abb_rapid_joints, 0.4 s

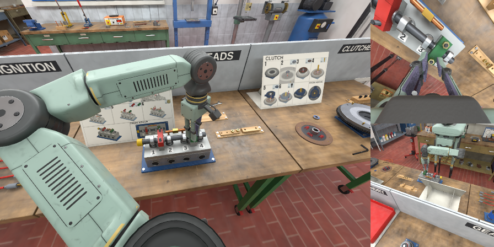R joints -50 111 73 122 63 93 66, 581 -107 155, -1 1 -100, 61 -80 -1, 21. Torso joints 611. Base. Head -10 44. Camera 237 -14 544, 71 -12 -69, -17 -98 0
MoveAbsJ [-49.8,111.0,72.5,122.2,62.8,93.1,66.5], vmax, fine, tool0;
g_MoveTo 21.0;
Set_torso [610.5];
Set_base [0.0,0.0,0.0];
Set_head [-10.0,44.0];

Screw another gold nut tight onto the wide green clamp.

MoveAbsJ [-50.0,110.7,72.4,122.3,62.9,93.3,67.4], vmax, fine, tool0;
g_MoveTo 0.0;
Set_base [0.1,0.0,0.0];
Set_head [-9.9,44.0];
